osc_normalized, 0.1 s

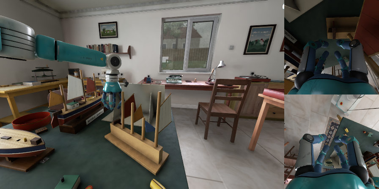R 380 -110 403, 0 1 -100, 18 98 1, 31, tips 0 -26 122, 18 0 121, 0 18 121, -18 0 121. L 540 379 162, -6 2 -100, 50 -87 -4, 32, tips 0 25 122, 20 0 121, 0 -20 121, -20 0 121. Base. Head 25 15. Camera 162 40 360, 87 41 -27, 43 -90 0

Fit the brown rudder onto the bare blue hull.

[0.000, 0.000, 0.000, 0.000, 0.000, 0.000, 0.79, 0.000, 0.069, -0.027, -0.093, 0.000, -0.045, 0.000, -0.093, -0.045, 0.092, 0.000, -0.045, 0.004, -0.009, -0.050, -0.003, 0.001, 0.009, 0.92, 0.000, -0.062, -0.029, -0.074, 0.000, -0.044, 0.000, 0.074, -0.044, 0.074, 0.000, -0.044, 0.000, 0.000, 0.000, 0.000, 0.000]
